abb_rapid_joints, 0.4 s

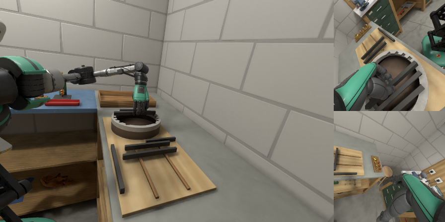R joints 153 40 -84 106 103 -101 67, 422 -86 1193, 0 0 -100, 100 0 0, 96, tips 15 -12 123, 21 106 124, 4 106 125, -13 107 122, -28 104 102. L joints 107 96 -76 96 111 -94 -53, 405 491 943, -16 19 -97, -53 81 24, 7, tips 16 -36 125, 21 -59 126, 5 -57 125, -13 -55 122, -28 -54 109. Torso joints 152. Camera 749 -211 1239, -23 91 -33, 94 30 15
T_ROB_R: MoveAbsJ [153.4,40.2,-84.0,105.6,102.9,-100.6,67.3], vmax, fine, tool0;
T_ROB_R: g_MoveTo 96.0;
T_ROB_R: Set_thumb [14.9,-12.0,123.1];
T_ROB_R: Set_index [21.1,105.6,124.2];
T_ROB_R: Set_middle [3.9,106.3,125.3];
T_ROB_R: Set_ring [-12.5,106.7,121.6];
T_ROB_R: Set_little [-28.1,104.3,102.2];
T_ROB_L: MoveAbsJ [107.0,96.3,-76.4,95.7,111.2,-93.9,-52.9], vmax, fine, tool0;
T_ROB_L: g_MoveTo 6.9;
T_ROB_L: Set_thumb [15.9,-36.0,124.7];
T_ROB_L: Set_index [21.0,-58.8,126.0];
T_ROB_L: Set_middle [4.8,-56.9,125.0];
T_ROB_L: Set_ring [-12.5,-54.7,121.6];
T_ROB_L: Set_little [-27.7,-53.8,109.3];
Set_torso [152.1];

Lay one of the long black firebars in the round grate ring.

T_ROB_L: MoveAbsJ [106.7,95.8,-76.5,95.4,111.0,-93.5,-52.8], vmax, fine, tool0;
T_ROB_L: g_MoveTo 0.0;
T_ROB_L: Set_thumb [14.6,-52.3,118.7];
T_ROB_L: Set_index [20.5,-49.1,122.5];
T_ROB_L: Set_middle [4.6,-51.9,122.7];
T_ROB_L: Set_ring [-12.0,-51.4,120.4];
T_ROB_L: Set_little [-27.6,-53.8,109.3];
